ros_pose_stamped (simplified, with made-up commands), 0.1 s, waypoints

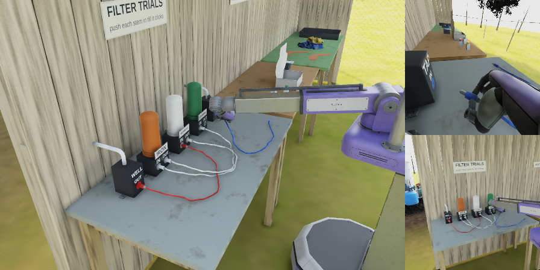R 795 164 55, 46 -23 -86, -45 -89 0, 0, tips 17 36 103, 19 61 104, 7 31 69, -8 28 63, -17 31 54. Base. Camera -83 1493 837, 54 -69 -48, -79 -61 -1
pose: {position: {x: 0.7954, y: 0.1637, z: 0.0553}, orientation: {x: 0.937, y: -0.225, z: 0.259, w: 0.061}}
gripper: {position: 0.0000}
thumb: {thumb_x: 0.0174, thumb_y: 0.0363, thumb_z: 0.1029}
index: {index_x: 0.0186, index_y: 0.0606, index_z: 0.1041}
middle: {middle_x: 0.0069, middle_y: 0.0310, middle_z: 0.0690}
ring: {ring_x: -0.0081, ring_y: 0.0283, ring_z: 0.0632}
little: {little_x: -0.0168, little_y: 0.0308, little_z: 0.0540}
base: {forward: 0.0000, left: 0.0000, turn_left: 0.000}

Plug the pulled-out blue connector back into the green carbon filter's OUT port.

pose: {position: {x: 0.8067, y: 0.1837, z: 0.0660}, orientation: {x: 0.957, y: -0.113, z: 0.264, w: 0.031}}
thumb: {thumb_x: 0.0204, thumb_y: 0.0563, thumb_z: 0.0899}
index: {index_x: 0.0236, index_y: 0.0376, index_z: 0.0861}
middle: {middle_x: 0.0069, middle_y: 0.0320, middle_z: 0.0690}
ring: {ring_x: -0.0082, ring_y: 0.0284, ring_z: 0.0631}
little: {little_x: -0.0168, little_y: 0.0308, little_z: 0.0560}
base: {forward: 0.0008, left: 0.0003, turn_left: 0.000}
